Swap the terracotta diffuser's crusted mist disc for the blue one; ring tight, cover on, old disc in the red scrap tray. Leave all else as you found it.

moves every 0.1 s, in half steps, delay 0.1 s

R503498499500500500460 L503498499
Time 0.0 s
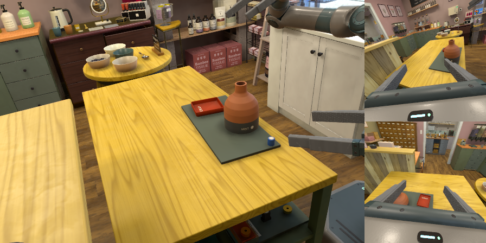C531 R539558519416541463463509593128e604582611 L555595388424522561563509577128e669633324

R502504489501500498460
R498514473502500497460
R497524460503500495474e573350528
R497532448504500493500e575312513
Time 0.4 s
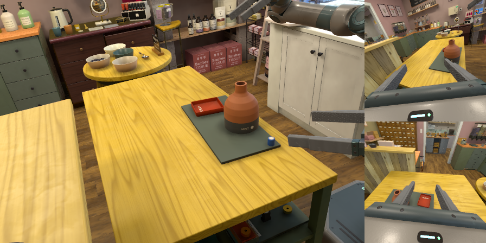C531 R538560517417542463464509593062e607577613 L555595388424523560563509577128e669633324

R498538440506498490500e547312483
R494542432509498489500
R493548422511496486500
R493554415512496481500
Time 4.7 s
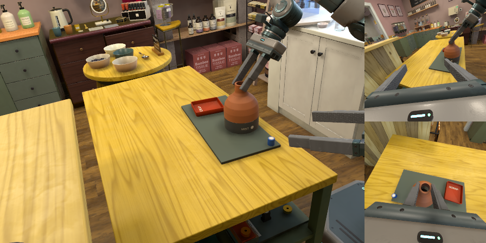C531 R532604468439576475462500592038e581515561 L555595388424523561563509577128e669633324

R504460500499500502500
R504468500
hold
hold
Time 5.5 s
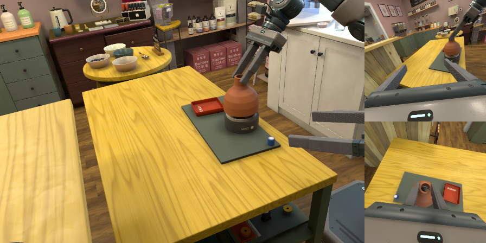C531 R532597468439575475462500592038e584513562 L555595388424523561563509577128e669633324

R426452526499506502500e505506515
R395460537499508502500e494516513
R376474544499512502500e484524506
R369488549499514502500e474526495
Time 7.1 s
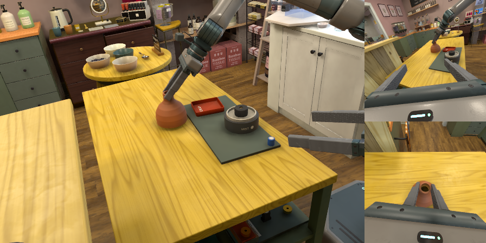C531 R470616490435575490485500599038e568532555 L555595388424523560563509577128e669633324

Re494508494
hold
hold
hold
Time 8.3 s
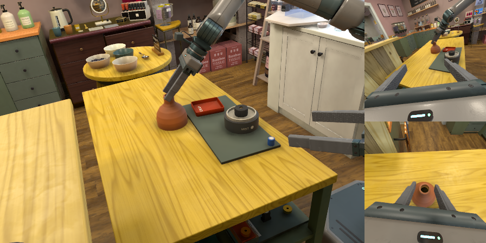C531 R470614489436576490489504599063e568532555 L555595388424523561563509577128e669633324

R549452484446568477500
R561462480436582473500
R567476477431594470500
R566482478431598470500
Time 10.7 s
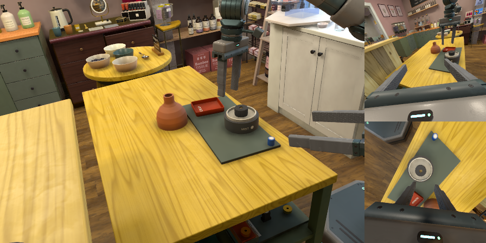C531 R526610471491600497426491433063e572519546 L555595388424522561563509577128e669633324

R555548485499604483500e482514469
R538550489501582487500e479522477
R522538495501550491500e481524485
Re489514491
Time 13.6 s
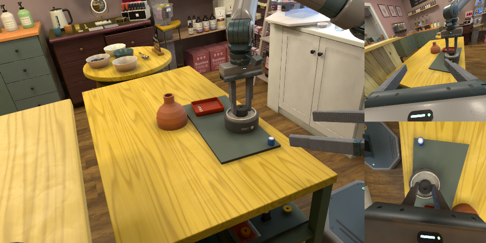C531 R535627469500600500406500465043e566526540 L556595388424522561563509577128e669633324

R502514501500364500500e482546517
R502512501498364499500
R502512501498364499500
R502510501498364499500
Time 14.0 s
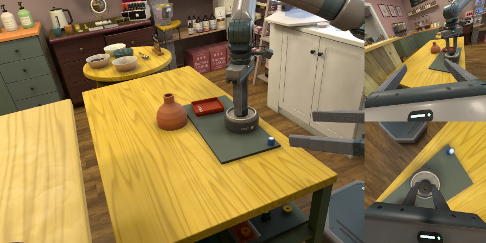C531 R535627469500600500458500409043e564532544 L556595388424522561563509577128e669633324

R502508501500364500500e486538510
R502506501500364500500
R502504501500364500500
R502504501500364500500
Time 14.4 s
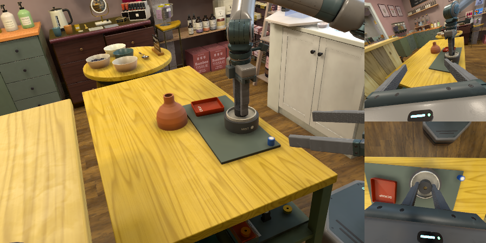C531 R534627469500600500534500406043e562537546 L555595388424523561563509577128e669633324

R502502501500364500500e490530508
R502500501500364500500
R502498501500364500500e497508498
R502498501500364500500
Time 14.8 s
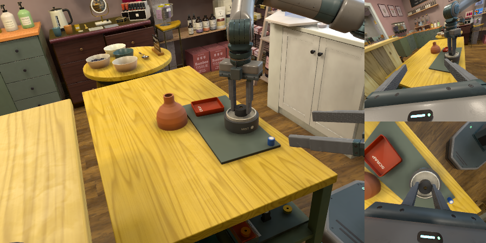C531 R534626469500600500590500457043e561541547 L555595388424523560563509577128e669633324

R502498501500364500500
R502498501500366500500e498502496
R502498501500366500500
R502498501500366500500
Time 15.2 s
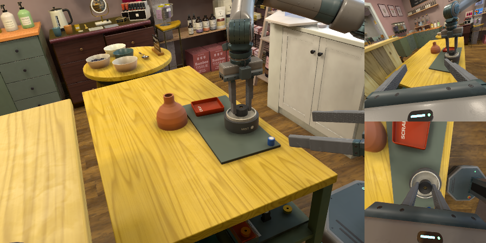C531 R535626469500600500594500533043e561541548 L555595388424523561563509577128e669633324

R502498501500364500500e499500497
R502498501500364500500
R502498501500366500500
R502498501500366500500e497506498
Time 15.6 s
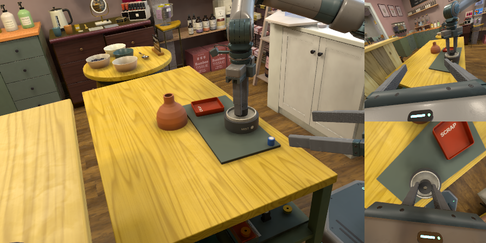C531 R535626469500600500543500590043e561541548 L555595388424522561563509577128e669633324

R502498501500366500500e500494493
R502498501500366500500
R502496501500366500500
R502496501500366500500
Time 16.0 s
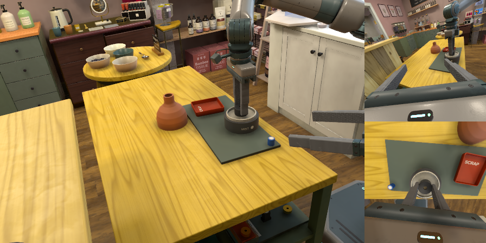C531 R535626469500600500468500595043e561540548 L555595388424522561563509577128e669633324

R502496501500364500500
R502496501500372500500e491530503
R502498501500408500500
hold
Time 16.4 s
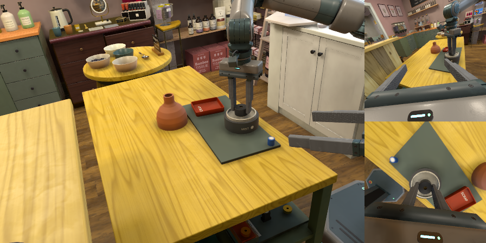C531 R535626469500600500411500546043e561543548 L555595388424523561563509577128e669633324

hold
R502498501500496500500
hold
hold
hold
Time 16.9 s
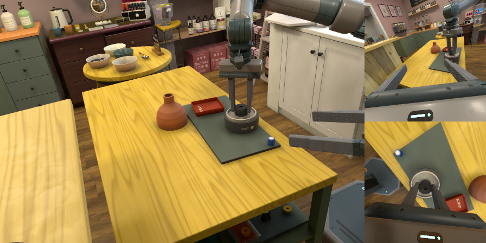C531 R534626469500600500406500534043e560545549 L555595388424523561563509577128e669633324

R502498501500500500512
R502500501
hold
R503500499500508500500
R503498499500544500500e506472487
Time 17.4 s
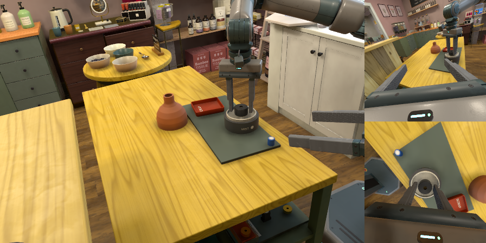C531 R534626469500600500406500534055e560545549 L555595388424523561563509577128e669633324

R503496499500588500500
R502496501500622500500
R502496501500636500500
R501498503500640500500e506476487
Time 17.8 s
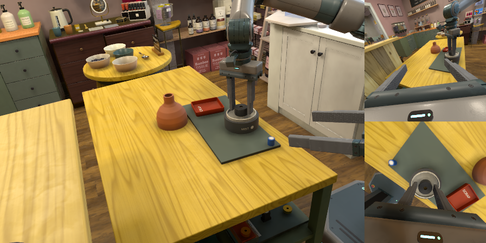C531 R535626469500600500426500567055e562540547 L555595388424522561563509577128e669633324

R502498501500640500500
R502498501500640500500
R502498501500640500500
R502498501500638500500e504482486
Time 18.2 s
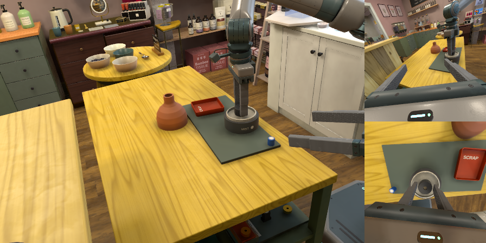C531 R534626469500600500498500600055e563535546 L555595388424523561563509577128e669633324

R502498501501636498500e501488487
R502498501501636498500
R502498501500638500500
R502498501502638501500
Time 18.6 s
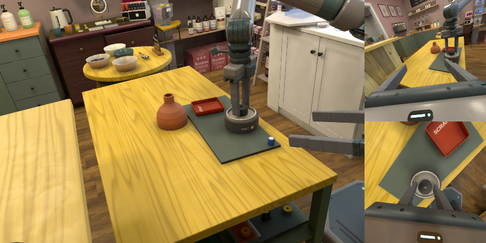C531 R534626469501600499570500571055e564531544 L555595388424523561563509577128e669633324

R503496502502640501500
R503496499500640500500e510470473
R502498501500640500500
R502500501500640500500e505486482
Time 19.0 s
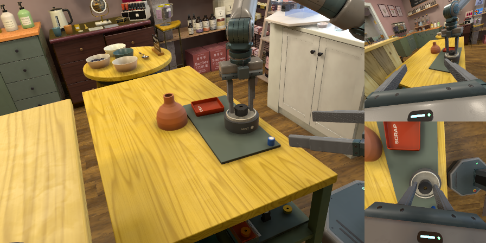C531 R535626469500600500600500498055e567525541 L555595388424522561563509577128e669633324

R502498501500640500500e500494488
R502498501500640500500e496504495
R502498501500640500500e496504495
R502498501500640500500e496504495
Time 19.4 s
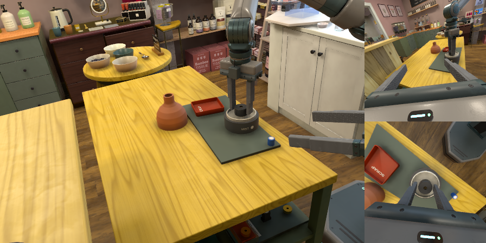C531 R534626469500600500567500426055e568523539 L555595388424522561563509577128e669633324

R502498501500640500500e496504495
R502498501500640500500e498504496
R502498501500640500500e497506498
R502498501500640500500e497506498
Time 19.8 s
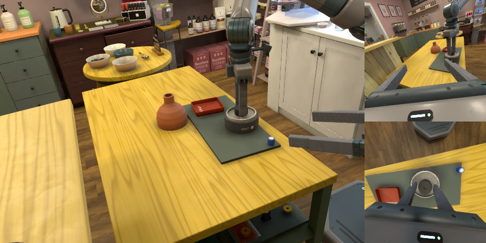C531 R534626469500600500493500400055e568523539 L555595388424522561563509577128e669633324

R502498501500640500500e497504498
R503500502500640500500e497504498
R503500502500640500500e497504498
R502498501500640500500e497504498
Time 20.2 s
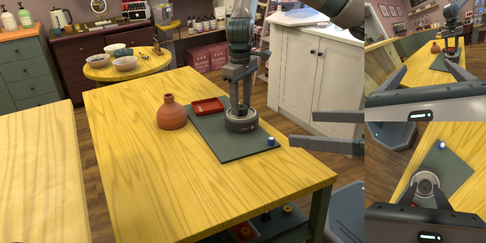C531 R534626469500600500422500437055e568523539 L555595388424523561563509577128e669633324

R502498501500634500500e498504496
R502498501500598500500
R502498501500554500500
hold
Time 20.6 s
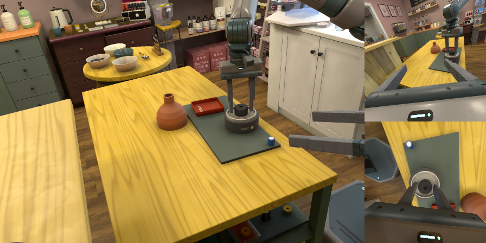C531 R535626469500600500400500507055e568523539 L555595388424523561563509577128e669633324

hold
hold
R502498501499500502460
R503498499499500502460
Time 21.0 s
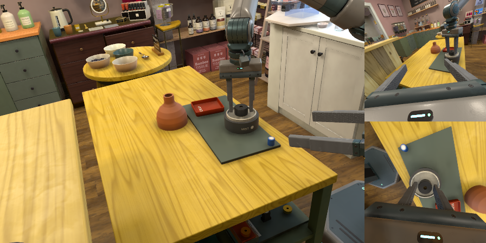C531 R534626469500600500401500516055e568522538 L555595388424523561563509577128e669633324

R503498499500500500460
R502498501500500500490
R502498501500496500490
R502498501500460500490
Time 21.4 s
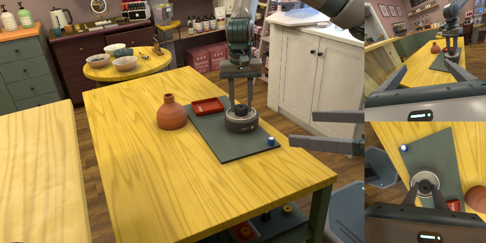C531 R535626469500600500401500516044e568522538 L555595388424523561563509577128e669633324

R502498501500416500500e485532516
R502498501500380500500
R502498501498364499500
R502498501498360499500
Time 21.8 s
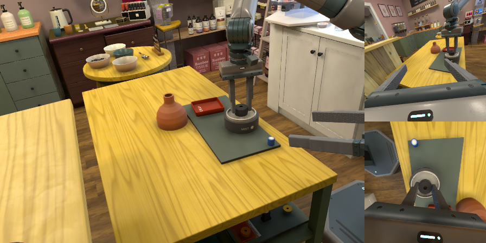C531 R534626469500600500402500479044e567526541 L555595388424523561563509577128e669633324

R503498499498360499500e484542518
R503498499500360500500
R503498499498360499500
R503498499498360499500e485538512
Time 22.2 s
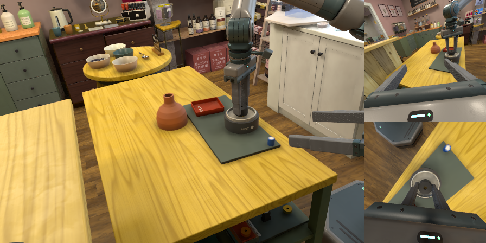C531 R534626469500600500448500415044e564532544 L555595388424523561563509577128e669633324

R502498501498360499500
R503498502500360500500
R503498502500360500500e488532507
R503498502498360499500
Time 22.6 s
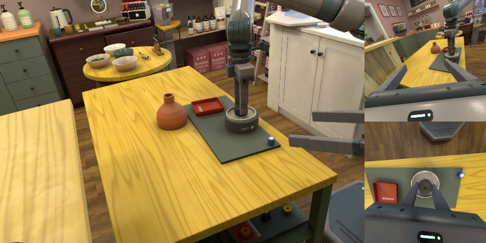C531 R534626469500600500526500404044e563537546 L555595388424523561563509577128e669633324

R503498502498360499500
R502498501500360500500e491530503
R502498501500360500500
R502498501498362499500
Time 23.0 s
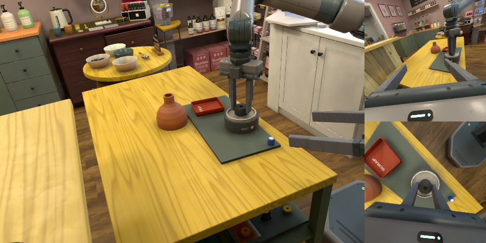C531 R534626469500600500588500453044e561541548 L555595388424522561563509577128e669633324

R502498501498364499500
R502498501500366500500e497506498
R502498501500366500500
R502498501500366500500
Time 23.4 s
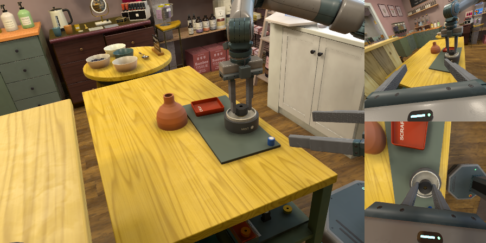C531 R534626469500600500595500530044e561544549 L555595388424523561563509577128e669633324

R502498501500366500500e498502496
R502498501500366500500e499498494
R502498501500364500500
R502498501500362500500
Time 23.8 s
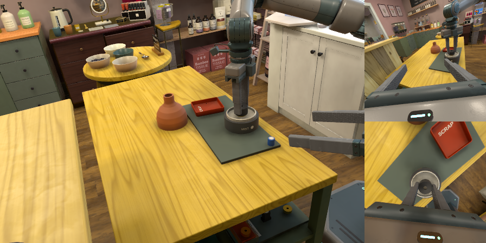C531 R535625469500600500547500588044e561544549 L555595388424522561563509577128e669633324

R502498501500364500500e499500494
R502498501500364500500
R502498501500364500500
R502498501500362500500
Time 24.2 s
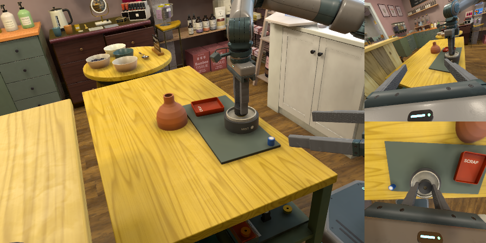C531 R535625469500600500470500595044e561544549 L555595388424523561563509577128e669633324

R502498501500360500500
R502496501500384500500
R502494501500426500500
R502492501
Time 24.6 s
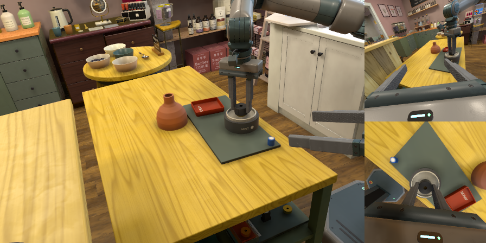C531 R535625469500600500412500547044e560545549 L555595388424523561563509577128e669633324

hold
hold
hold
hold
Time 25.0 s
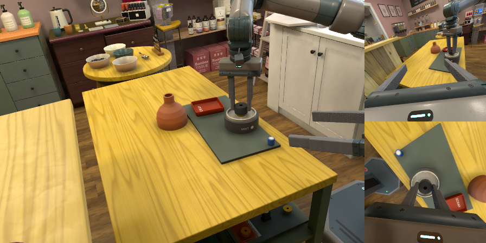C531 R534625469500600500406500534044e560545549 L555595388424523561563509577128e669633324

R503484499 L496506528499502497500
R500468500500502500500e501494498 L489512557496504495500
R493456503500510500500e505480496 L481520592494508491500
R479458510500522500500e509470494 L479522610490512486500
R451470521500548500500e507472493 L478524624489514481500
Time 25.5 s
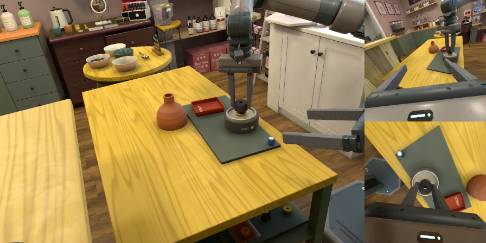C531 R534621469500600500406500535044e561544549 L554597395425525562565509575128e664633327

R423484531500572500500 L479524629485516479500
R404508538500596500500 L479524629484518478500
R399532539502610501500 L479526629482520476500
R411560535501616503500 L480526627480520475500
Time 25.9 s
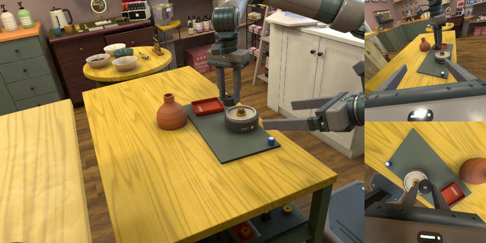C531 R523618473501600500425501566044e562540548 L549601416435538566573506569128e648629335

R427580529501610503500 L481526626480520475500
R451588521501588503500 L479530625479518477500
R472584513501562503500e485530479 L479534622480518480500
R490566505501534503500e490516479 L476542618480516483500
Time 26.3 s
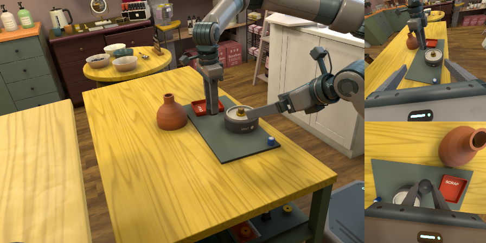C531 R510629478501600500478501598044e559545546 L545606437449554567581502559128e630620346

R499544502e493506481 L477546609483512486500
R503520499 L479548589487508491500
R504506498500502500500 L483546563492506495500
L490532534
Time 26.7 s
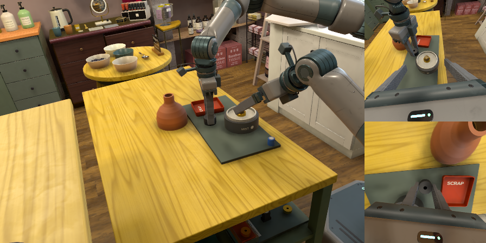C531 R508639479500600500493500600044e558546544 L541614457460565565585500552128e617615361

L496516514498502499500
R504502498
hold
hold
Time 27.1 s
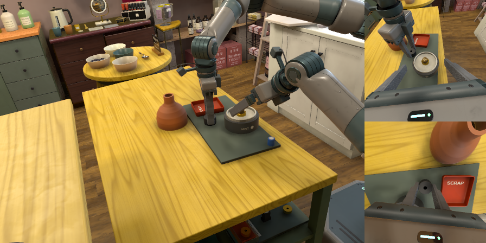C531 R508639479500600500494500600044e558546543 L539618461462567564586500551128e615616365

hold
L503496499
L504494498
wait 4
R504500498500498500517
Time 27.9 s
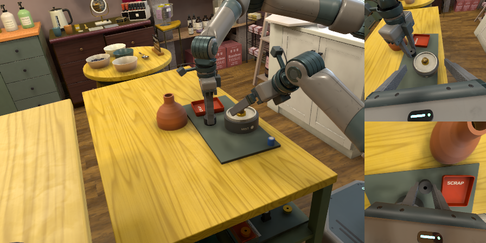C531 R508639479500600500494500600044e558546543 L539618461462567564586500551128e615615364

R504498498
hold
R503490499
R503472499499496502500
